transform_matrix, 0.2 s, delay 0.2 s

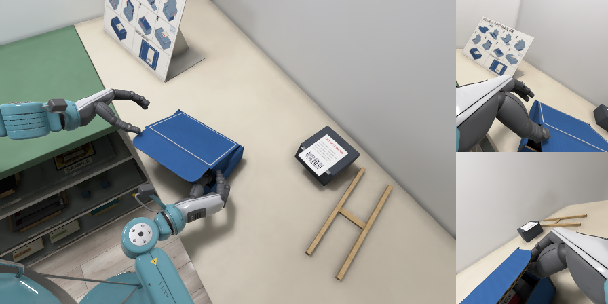R 532 -43 87, 84 42 -36, 45 -89 0, 0, tips 13 37 124, 19 52 126, 5 51 124. L 516 189 151, 48 -72 -51, -80 -59 9, 73, tips 15 -3 124, 21 -90 126, 4 -91 125. Base. Camera 340 -219 644, 41 30 -86, 62 -78 2
right matrix: 0.321 0.447 0.835 0.532 0.163 -0.895 0.416 -0.043 0.933 0.003 -0.360 0.087; gripper: 0.000; thumb: 0.013 0.037 0.124; index: 0.019 0.052 0.126; middle: 0.005 0.051 0.124
left matrix: 0.363 -0.801 0.476 0.516 -0.365 -0.592 -0.718 0.189 0.857 0.087 -0.508 0.151; gripper: 0.073; thumb: 0.015 -0.003 0.124; index: 0.021 -0.090 0.126; middle: 0.004 -0.091 0.125
base: 0.000 0.000 0.000

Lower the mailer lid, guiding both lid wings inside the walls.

right matrix: 0.335 0.451 0.827 0.532 0.170 -0.893 0.418 -0.044 0.927 0.000 -0.376 0.080; thumb: 0.019 0.057 0.117; index: 0.020 0.039 0.120; middle: 0.005 0.048 0.123
left matrix: 0.421 -0.907 0.013 0.574 -0.530 -0.257 -0.808 0.130 0.737 0.333 -0.589 0.148; thumb: 0.015 -0.004 0.125; index: 0.021 -0.091 0.126; middle: 0.004 -0.092 0.125
